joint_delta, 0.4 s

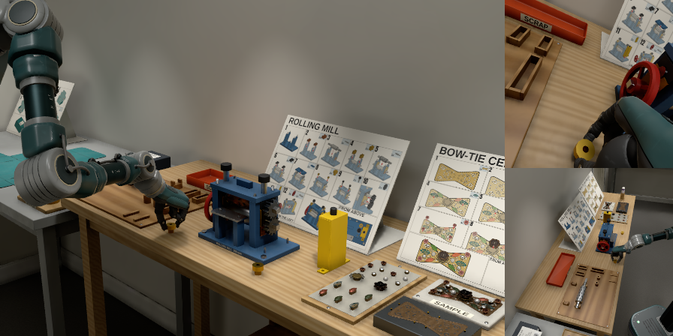R joints -38 15 20 113 3 -47 54, 286 -385 18, 16 13 -98, 61 -79 0, 10, tips 15 30 124, 15 64 125, 7 45 63, -10 43 56, -22 41 51. Torso joints 894. Base. Camera -1207 -813 648, 95 13 -29, 14 -99 0

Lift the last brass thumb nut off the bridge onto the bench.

R501499500495499505499490t502519493i503482494m500500500r499500500l500500500 B500500500
